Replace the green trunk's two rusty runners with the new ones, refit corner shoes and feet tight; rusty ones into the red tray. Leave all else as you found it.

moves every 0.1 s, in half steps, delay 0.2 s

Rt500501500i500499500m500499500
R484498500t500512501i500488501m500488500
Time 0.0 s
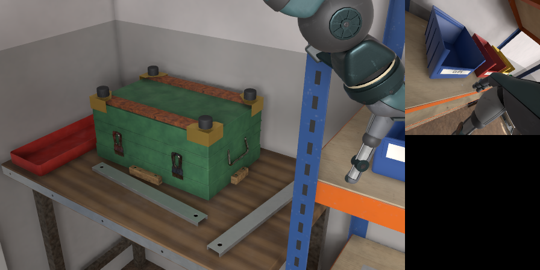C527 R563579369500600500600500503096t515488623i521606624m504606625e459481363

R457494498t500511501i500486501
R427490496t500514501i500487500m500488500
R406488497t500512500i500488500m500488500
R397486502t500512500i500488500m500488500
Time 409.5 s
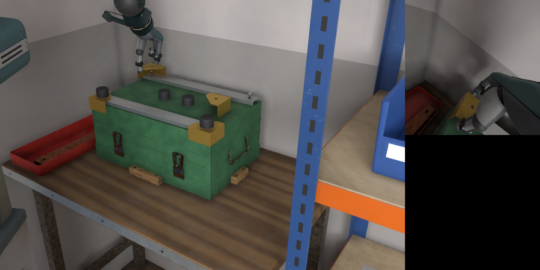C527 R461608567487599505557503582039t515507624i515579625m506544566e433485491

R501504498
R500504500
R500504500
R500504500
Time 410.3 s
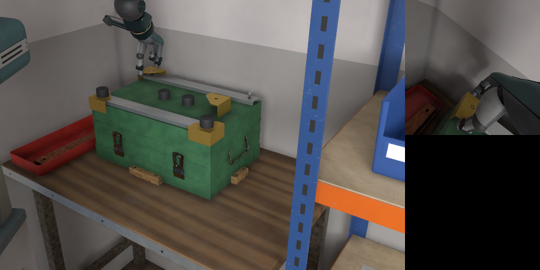C527 R461610567487599505557503582039t515507624i515579625m506544566e433487491

R501506498
R500510500
R500514500
R500512500t500504500i501495500
Rt500501500i500498500
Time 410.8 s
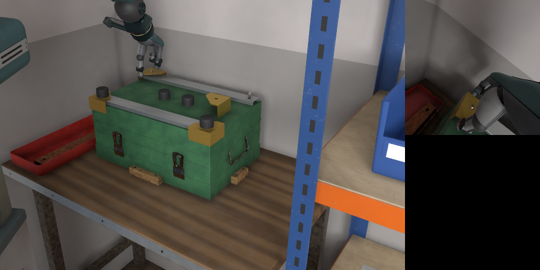C527 R461612567487599505557503582039t515507624i515579625m506544566e433488492

Rt500499500i500501500
Rt500497500i500503500
Rt500495500i500505500
Rt500493500i500512500m500500504
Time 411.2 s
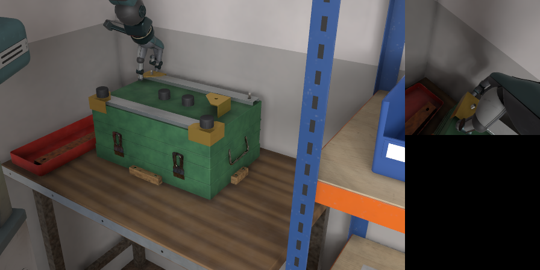C527 R461613567487599505557503582041t515506624i515580625m506544566e433489492

Rt500497500i500509500m500500506
Rt500501500m500500506
Rm500500504
hold
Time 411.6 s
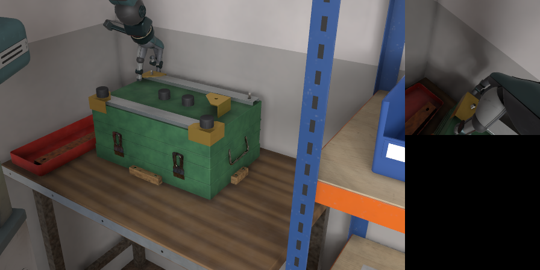C527 R461613567487599505557503582052t515500624i515590626m506544571e433489492

hold
R500480500m500500501
R500460500
R501446498
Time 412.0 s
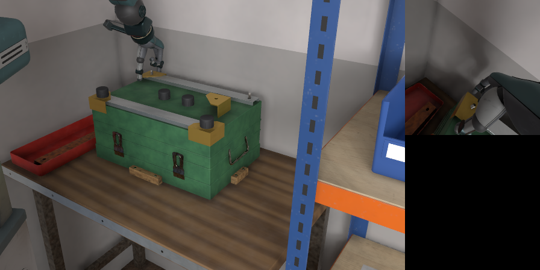C527 R461612567487599505557503582050t515502624i515591626m506544574e433488492

R505448491
R519458474498500496500
R534472453498498493500
R551486433495498491500
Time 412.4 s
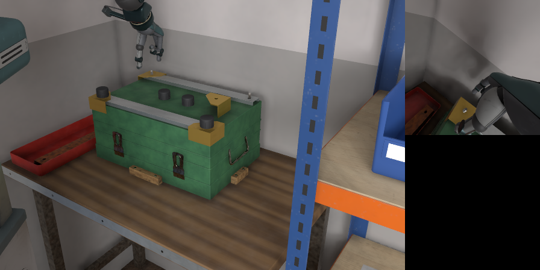C527 R463602565489599504557503582050t515502624i515591626m506544574e433479488

R558496421492496488500
R564502415493496486500
R566502412493496486500
R566502412493498486500
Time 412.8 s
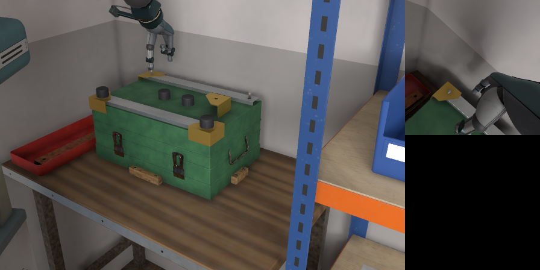C527 R474600549497600501555501584050t515502624i515591626m506544574e438474482

R566502412490498487500
R566504412490498487500
R568502413490500487500
R569502412490500487500
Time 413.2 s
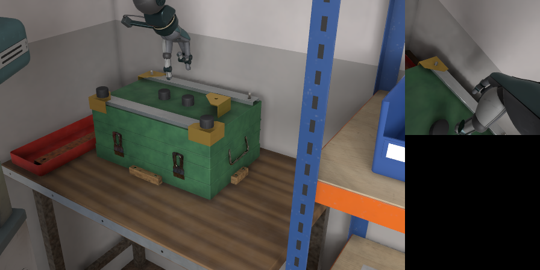C527 R488601531507600495554501584050t515502624i515591626m506544574e446471475

R568504410489500488500
R566504412489500488500
R562504417488500490500
R551502433491500492500
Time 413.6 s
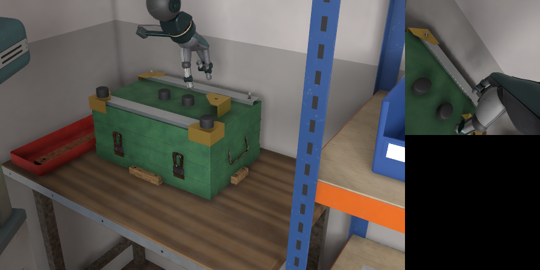C527 R502601513515598488554502584050t515502624i515591626m506544574e453470467

R537500453494500495500
R519500474
R509500489498500499500
R503500497
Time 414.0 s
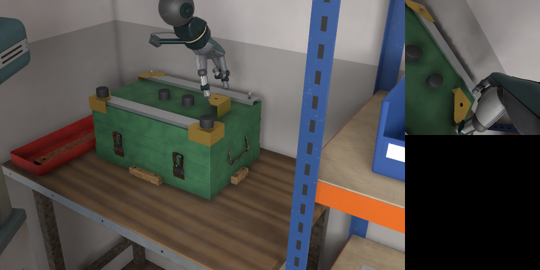C527 R510602503519597483554504584050t515502624i515591626m506544574e457469462

R501500498
hold
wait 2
R500514500502504501500
R498528499503506503500
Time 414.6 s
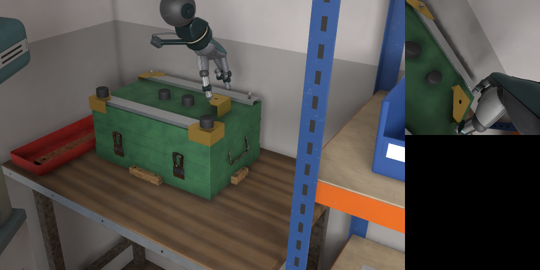C527 R510602503520597483554504584050t515502624i515591626m506544574e457470462

R498534499
R500526500
R500516500
hold
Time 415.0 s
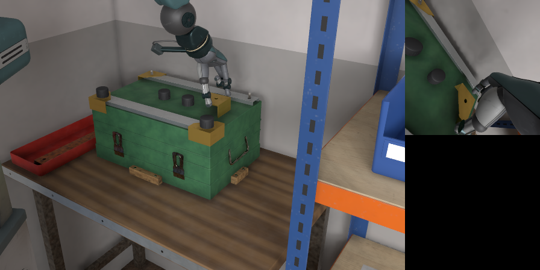C527 R510608502518597484556504583050t515502624i515591626m506544574e459474463

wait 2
Rt500511500i500490500
Rt501504500i501497500m500500499
Rt500503500i500498500m500500501
Rt500503500i500496500m500500501
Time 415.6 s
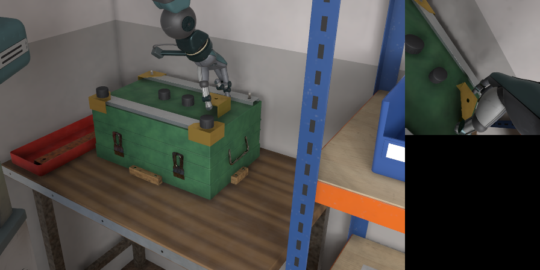C527 R510608502518597484556503583042t515507625i515586626m506544574e459475464

Ri500496500
Rt500504500i500496500
Rt500501500i500499500m500500499
Rt500505500i500495500m500500497
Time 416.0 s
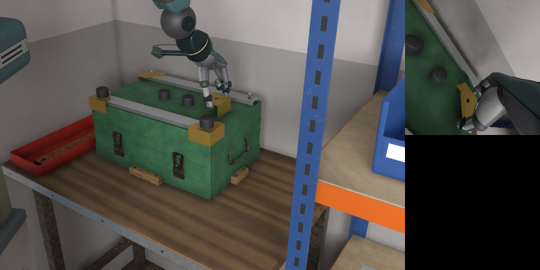C527 R510608502518597484556503583039t515510624i515583626m506544574e459475464

hold
Rt501506500i501494500m500500497
Rm500500497
Rm500500497
Rm500500497
R500492500m500500497
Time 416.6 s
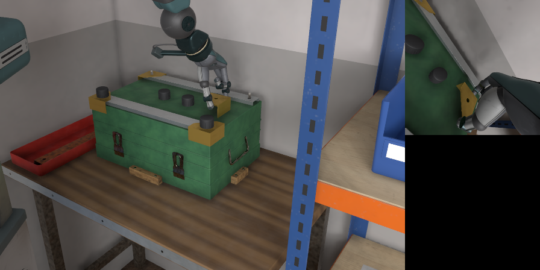C527 R510608502518597484556503583038t515510625i516582626m506544570e459475464

R500478500
R500468500m500501498
R502464501
R510468506
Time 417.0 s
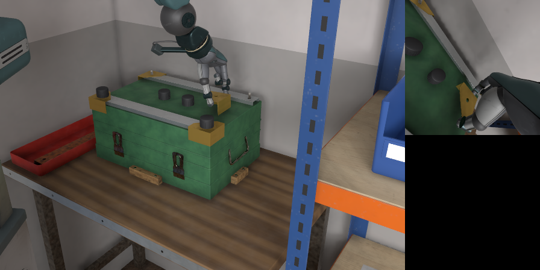C527 R510604503518597484556503583038t515510625i516582626m506544567e458472463

R527472518
R550482531
R569490545
R580498551500502500500
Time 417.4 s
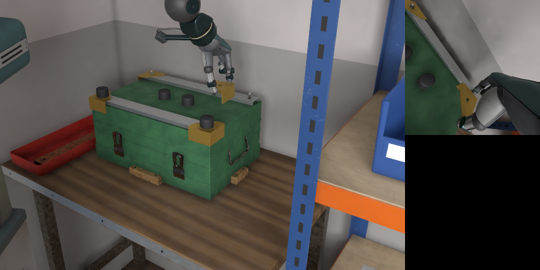C527 R516599506518597484556503583038t515510625i516582626m506545566e457470462

R580502551
R563512540
R538526524
R515534510
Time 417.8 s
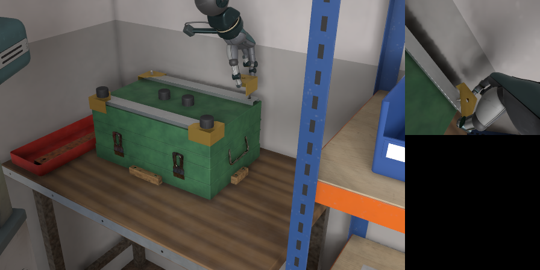C527 R531600516517597483557504582038t515510625i516582626m506545566e462480465

R503536503
R500526500
R500512500
R500502500
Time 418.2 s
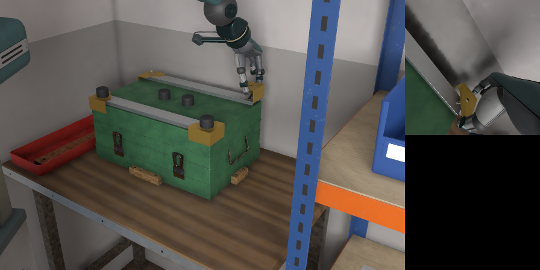C527 R533607517518597483557504582038t515510625i516582626m506545566e464486466

hold
hold
hold
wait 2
R498504499
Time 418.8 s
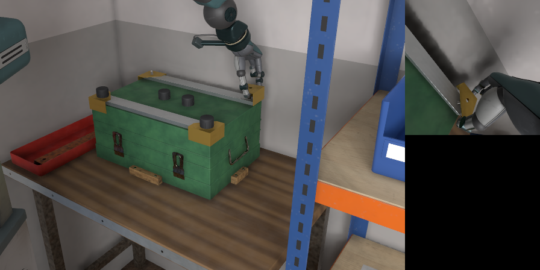C527 R533607517518597483557503582038t515510625i516582626m506545566e464487466

R498508499
R496510499
R496508499
R497506500
R500504500
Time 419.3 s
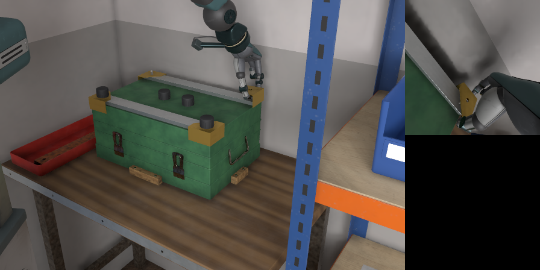C527 R533609517518597483557503582038t515510625i516582626m506545566e465488466

R500504500
R500504500
R500504500
R500504500
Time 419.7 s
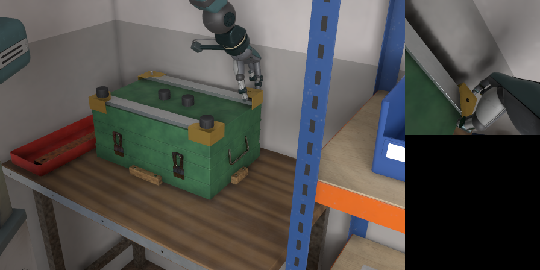C527 R532610517518597483557503582038t515510625i516582626m506545566e465489467

hold
hold
hold
R497504500
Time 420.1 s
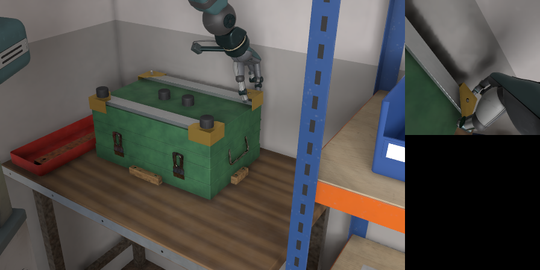C527 R532610517518597483557503582038t515510625i516582626m506545566e465489467

R499510502
R500514500
R500514500t500504500i500496500
Rt500501500i500499500
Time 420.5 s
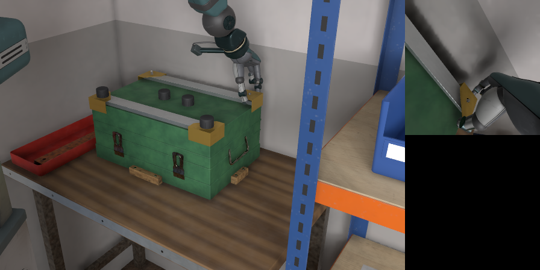C527 R532612517518597483557504582038t515510625i516582626m506545566e465491467

Rt500499500i500501500
Rt500497500i500503500
Rt500495500i500505500
Rt500493500i500507500m500499504
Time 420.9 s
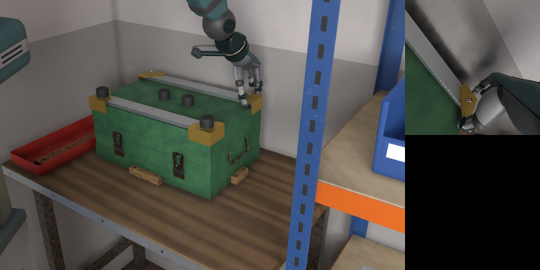C527 R532613517518597483557503582040t515509625i515584626m506545566e466491467

Rt500495500m500499505
Rm500500506
Rm500500504
R501500498m500500503
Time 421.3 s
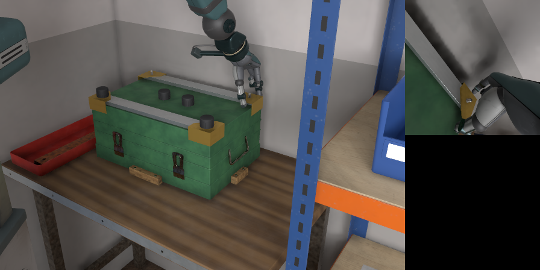C527 R532613517518597483557503582049t515503625i515591626m506544571e466491467

hold
hold
hold
R500482500
R498464499
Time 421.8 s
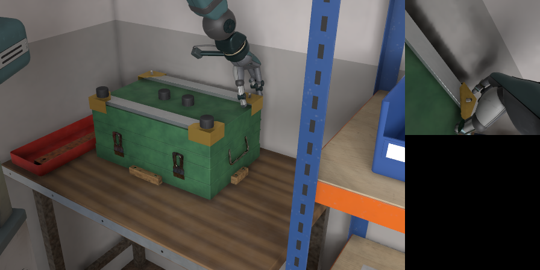C527 R533613517518597483557503582050t515503625i515591626m506544574e466491467

R492456491
R486462483
R490476487
hold
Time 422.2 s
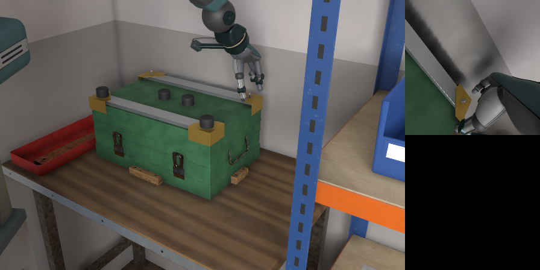C527 R531606516518597483557503582050t515503625i515591626m506544574e464484465

R500500500
hold
hold
Rt500499500i500502500m500500505
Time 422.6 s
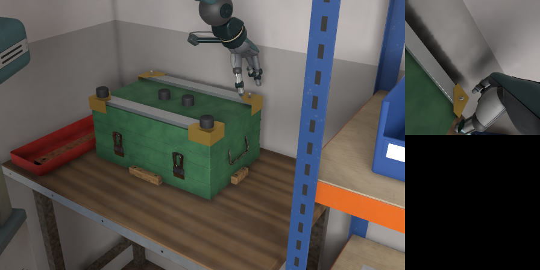C527 R531604515518597483557503582050t515503625i515591626m506544574e463483465

Rt500494500i502507500m499504522
Rt500489499i504512499m498526543
Rt500487498i505512498m498552544
Rm499555527
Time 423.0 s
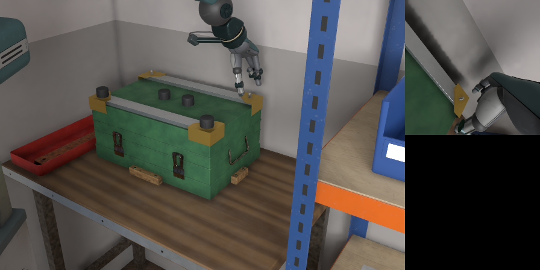C527 R531604515518597483557504582056t515499625i516596626m506544589e463483465

Rt500495499m500534507
Rm500517500
hold
Rm500505500
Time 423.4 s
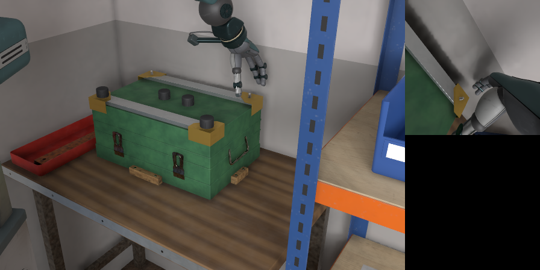C527 R531604515518597483557504582096t515488623i521605624m504600625e463483465

hold
R496486499502502501500
R489470501t500507502i500496502m500497500
R460470501505506504500t500517502i500483502m500488500
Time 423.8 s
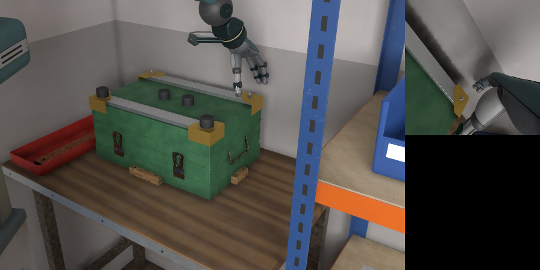C527 R531604515518597483557504582096t515488623i521606624m504606625e463482465

R429484500509510508500i500484501
R407496502512512510500t500511500m500488500
R401500503514514512500t500508499i500492499m500488500
R398500503514514514500t500510500i500489500m500488500
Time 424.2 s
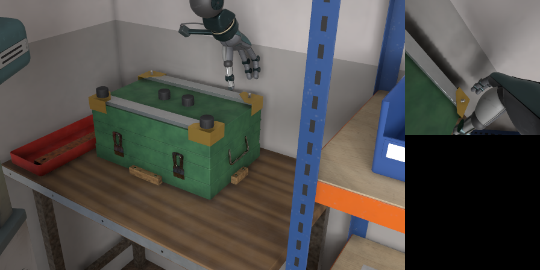C527 R520600515513598488561502579074t515503625i521589626m504595625e458474465

R398500500512512513500t500511500i500489500m500488500
R409506502511510512500t500504500i500495500m500495500
R425514502509508511500t500502500i500497500m500495500
R452524504t500502500m500496500
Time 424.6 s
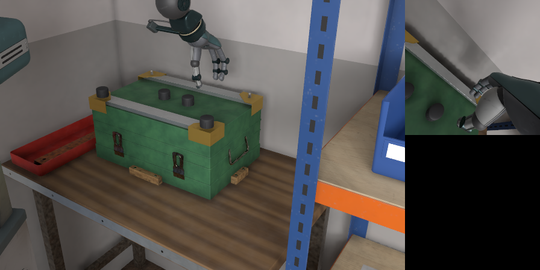C527 R499600515504600497568500573050t515514625i521578625m504581626e451468467

R479530503503502503500t500502500i500498500m500499500
R493524502m500498500
R499510502t500503500i500498500m500498500
Rt500501500i501500500m500499500
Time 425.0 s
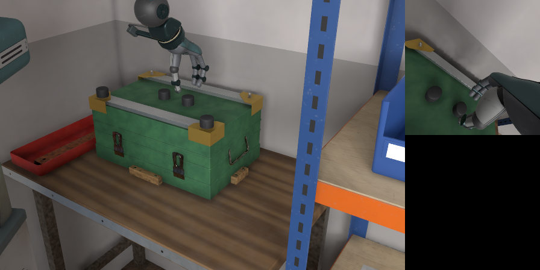C527 R491605516500600501570499571046t515516625i521576625m504578625e451470470

hold
hold
hold
hold
R500516500
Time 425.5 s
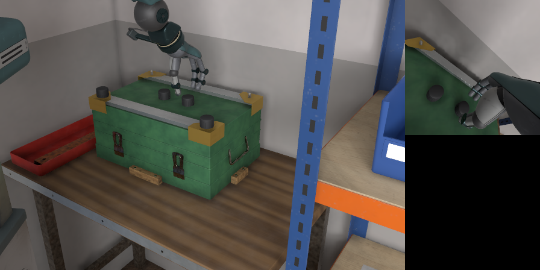C527 R491605516500600501570500571044t515517625i522576625m504576625e451471470

R502532501
R502536501
R500530500
R498518499
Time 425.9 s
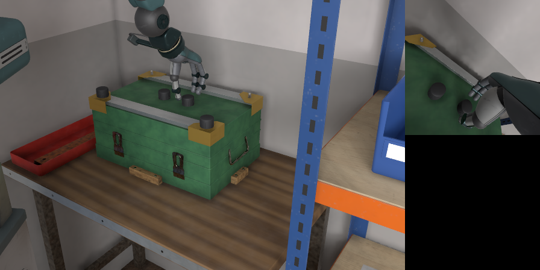C527 R491610516500600500570500571044t515517625i522576625m504576625e452475472

hold
hold
Rt500505500i500495500m500495500
hold
Rt500505500i500495500m500495500
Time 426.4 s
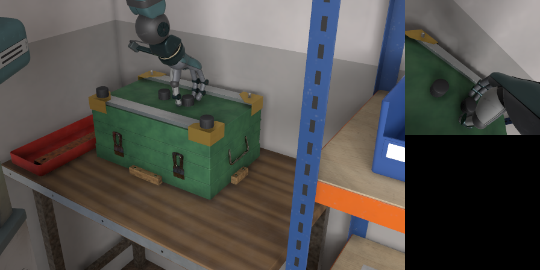C527 R491613516500600500570500571044t515517625i522576625m504576625e453477472

Rt500505500i500495500m500495500
Rt500505500i500495500m500495500
Rt500505500i500495500m500495500
Rt500506500i500495500m500494500
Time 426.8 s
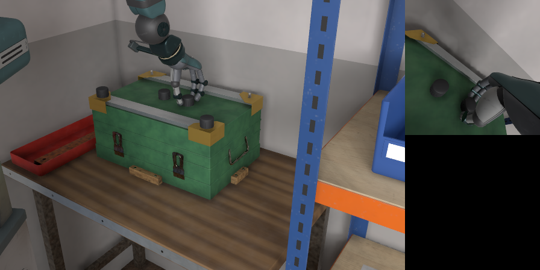C527 R491612516500600500570500571031t515523625i521569625m504569626e453477472

Rt500501500i499500500m500494500
Rt500505498i499497499m500499499
Rt500509497i499495498m500499498
hold
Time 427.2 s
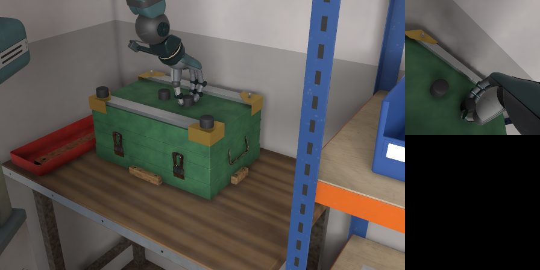C527 R491612516500600501570499571026t515524625i521567626m504565626e453477472

hold
Rt500507499
Ri500495499
hold
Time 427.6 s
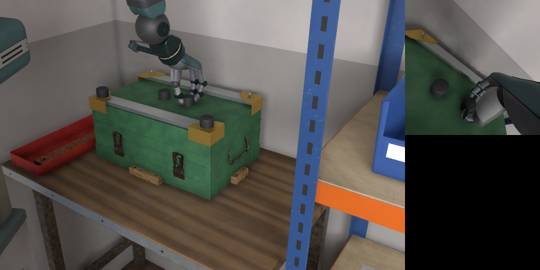C527 R491613516500600500570500571025t515526624i521566625m504566625e453477472

R500496500
R500484500
R501470498
R503460500
